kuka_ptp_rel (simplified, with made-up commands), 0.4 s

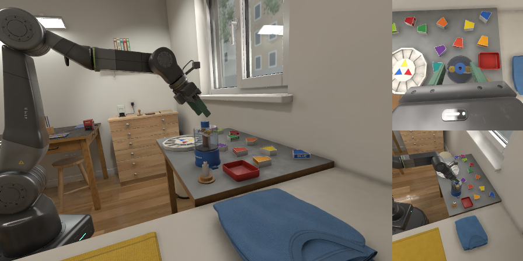R joints -30 21 75 0 49 -1, 601 241 198, 50 30 -81, 51 -86 0, 60. Torso joints 245. Camera 652 -452 280, -11 97 -21, 99 10 -8

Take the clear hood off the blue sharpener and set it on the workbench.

PTP_REL {A1 0.39, A2 1.48, A3 2.69, A4 -0.28, A5 -4.11, A6 0.54}
